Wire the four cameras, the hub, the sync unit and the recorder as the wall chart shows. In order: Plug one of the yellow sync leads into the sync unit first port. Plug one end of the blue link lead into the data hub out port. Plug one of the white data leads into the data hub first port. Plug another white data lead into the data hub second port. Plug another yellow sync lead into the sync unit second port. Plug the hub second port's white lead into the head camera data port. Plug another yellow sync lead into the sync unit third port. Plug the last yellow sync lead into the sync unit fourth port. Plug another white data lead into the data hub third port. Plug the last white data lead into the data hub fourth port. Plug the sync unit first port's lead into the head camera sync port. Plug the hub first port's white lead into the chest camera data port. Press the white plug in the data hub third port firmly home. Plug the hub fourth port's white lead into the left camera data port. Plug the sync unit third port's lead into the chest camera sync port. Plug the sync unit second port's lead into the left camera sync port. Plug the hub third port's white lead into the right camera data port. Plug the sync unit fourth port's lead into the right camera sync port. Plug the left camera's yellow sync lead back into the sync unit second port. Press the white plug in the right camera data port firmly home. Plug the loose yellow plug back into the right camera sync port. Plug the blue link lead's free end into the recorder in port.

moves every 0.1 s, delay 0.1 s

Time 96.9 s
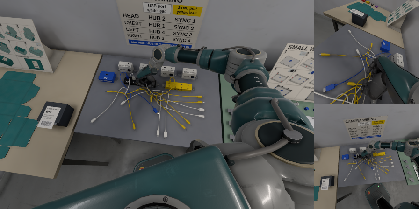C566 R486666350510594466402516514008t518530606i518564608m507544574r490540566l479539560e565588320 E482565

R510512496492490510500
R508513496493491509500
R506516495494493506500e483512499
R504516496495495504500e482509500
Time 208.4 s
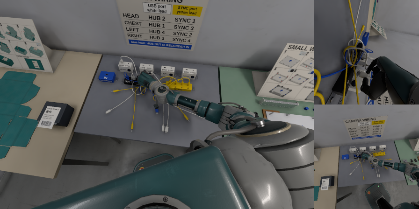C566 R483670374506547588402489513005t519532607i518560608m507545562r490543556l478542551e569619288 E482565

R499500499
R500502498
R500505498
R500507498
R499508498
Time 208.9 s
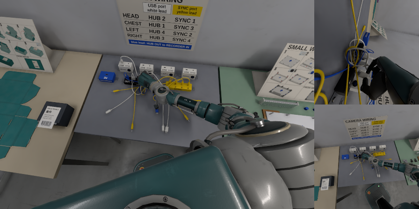C566 R483671374506547588402488513005t519532607i518560608m507545562r490543556l478542551e568620287 E482565

R499507498
R499506499
R500507498t500510495i502489494
R500507498t501512494i502488493
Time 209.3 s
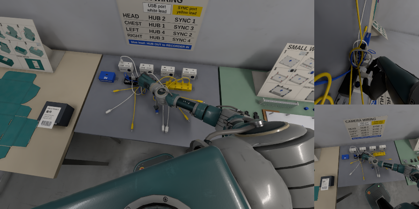C566 R483673374506547588402488513005t518533606i518560608m507545562r490543556l478542551e566621286 E482565

R500507498t501514493i502486492
Rt502515492i503484491
Rt503517491i504483490
Ri504482489
hold
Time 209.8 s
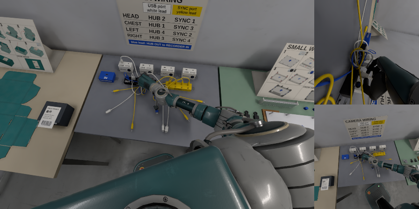C566 R482674374506547588402487513005t517533606i518560609m507545562r490543556l478542551e565622285 E482565

hold
R498506498
R497506498
R496505498
R495506498
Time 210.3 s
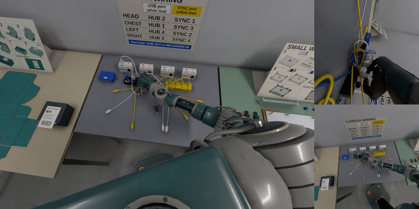C566 R482674374506547588402487513005t517533606i518560609m507545562r490543556l478542551e565622285 E482565

hold
hold
R499507498
R501507498e502499501
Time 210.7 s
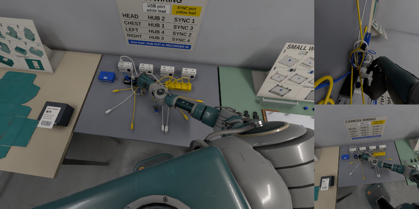C566 R481674374506547588402487513005t516532606i518560609m507545562r490543556l478542551e564622285 E482565

Re502499501
hold
hold
hold
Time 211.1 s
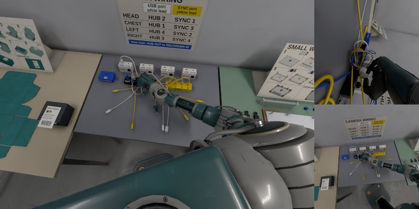C566 R482674374506547588402487513005t517533606i518560609m507545562r490543556l478542551e565621286 E482565

hold
R502507497500500499500
R505507496500500501500
R506507495500500502500
R506506495500500502500
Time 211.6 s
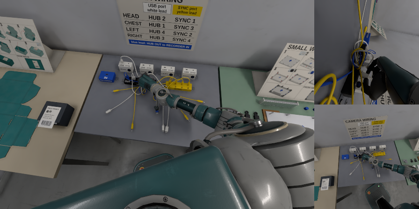C566 R484674373504546588402485513005t517533606i518560609m507545562r490543556l478542551e566622283 E482565

hold
hold
R500505498
R497506498
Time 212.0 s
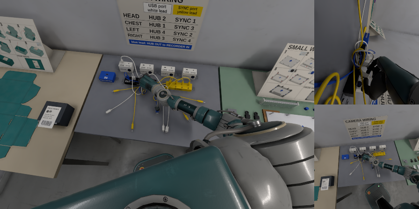C566 R484674373504546589402483513005t517533607i518561609m507545562r490543556l478542551e566623281 E482565

R496506498
hold
hold
hold
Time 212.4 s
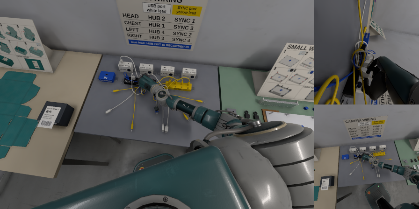C566 R483674373504546589402483513005t517533607i518560609m507545562r490543556l478542551e565623282 E482565

hold
R500504498t503516491i504484490m500500501r500500501l500500501
R500503498t502509495i502491494m500499505r500499504
R500502498t501500499i500500498m500497508r500498509l501499504
R499500499500500499500t501497500i500503499m500499507r500499506l501498505
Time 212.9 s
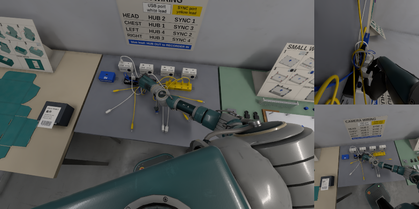C566 R483674373504546589402484513005t517533606i518560609m507545564r490542557l478542552e565623282 E482565

R499495500500500497500i500504500m499500506
R499490500500500496500t501497501m499501505r500500502
R500487502500500495500m500500502l500500502
R501489501499500494500m500500502
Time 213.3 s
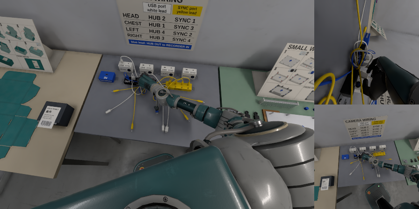C566 R483672373506547588402487513010t518529607i518565608m506543573r490541564l479540556e568620286 E482565

R501493500t500501500i500499500r500499501l500500502
Rr500499501
hold
Rt500503500i500497500l500499501
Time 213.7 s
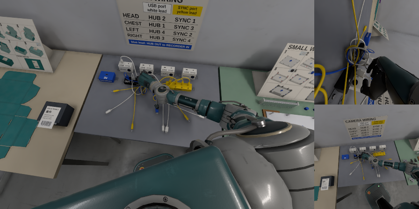C566 R484670373508547588401492513009t518530607i518564608m506543574r490540566l479540559e569617289 E482565

Rt500504500i500495500
Ri500495500
Rt500503500i501495500
Ri501495500
Rt500502500i501495500
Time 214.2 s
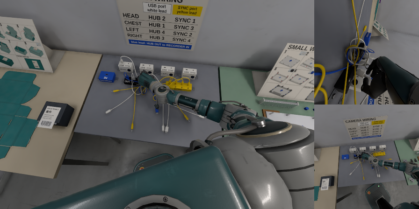C566 R484670373508547588401492513002t518534607i518559608m506543574r490540566l478539559e569617289 E482565

Rt499502500i500495500
Rt500503499i500495499
Rt500503499i500499499
Rt500501498i500497498
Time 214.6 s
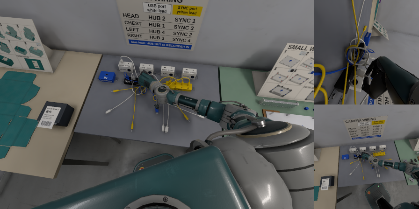C566 R484670373508547588401492513000t517536607i519554609m506543574r490540566l478539559e569617289 E482565

Rt501504497i501494497m500500498r500501498l501500498
Rt501507496i502491496m500500497r500500497
Rt501508496i502491495m500500497l501501497
Rt501509496m500500497r500500497
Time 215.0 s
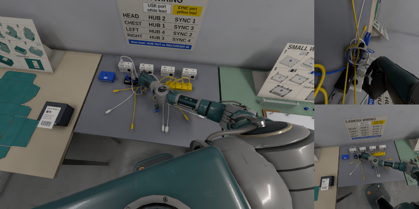C566 R484670373508547588401492513000t518537606i520552608m506543572r490540564l479539558e569617289 E482565

Ri500492495m500500497r500500497l501500498
R500501499t501509495i500491494m500500497r500500497l500500498
R500503499m500500497r500500497l500500498
R499504499m500500497l500500498
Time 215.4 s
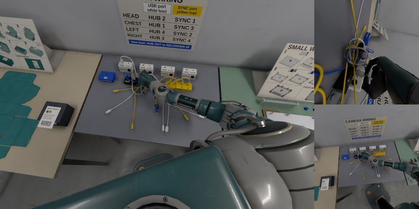C566 R484670374508547588401492513000t518537606i522552608m506543569r491540561l479540555e569617289 E482565

R498505499t501508497i501492496m500500497r500501497l500501498
R497507499t501509496i502491495m500500497l500501498
R497509498l500501498
R497511498m500501498r499501499
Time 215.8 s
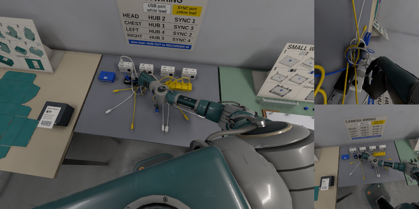C566 R483670374508547588401492513000t517538605i520552607m506543565r491541558l479541553e568618289 E482565

R498512498l500501499
R498513498
R499512498m500501499r500501499
R501511498
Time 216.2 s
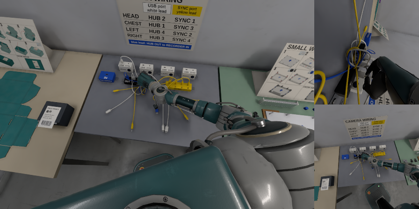C566 R482672375507547588401491513000t515538605i519552607m506544563r490542557l478542551e566619289 E482565

hold
hold
Rt503508497r500501500
R502509497t503504498i501496497m500500502r500500502l500499501
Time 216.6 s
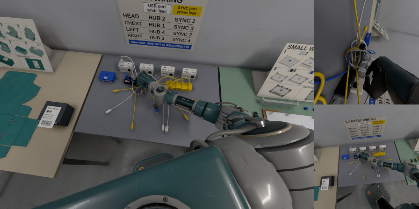C566 R482672375507547588401491513000t515538605i519552607m506545562r490542556l478542551e566619289 E482565

R502508497t502497502i499506500m500499507r500498506l501498505
R501505497t502492502i498512500r500498505
R500501496t502490503i498512501m500499509r500499507l501498506
R499495496t502489503i498511502l500499504
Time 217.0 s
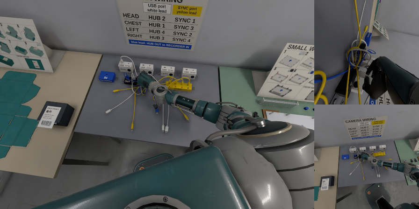C566 R482672374508547588401492513002t515535605i518560606m506544569r490541561l479540556e567619289 E482565

R499489494t503491502m500499504r500500504l500500503
R499484491t501498499m500500502
R500483485498500500500t500502499i500499500
R502483480495500500500i500498500
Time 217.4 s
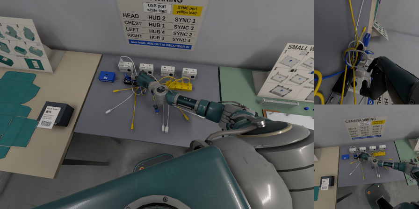C566 R482668371508547588401492513015t518526607i517568608m506543574r490541566l479539559e571616289 E482565

R505485476492499501500i500497500
R508489473489499501500
R511492471485499501500
R513495470482499501500
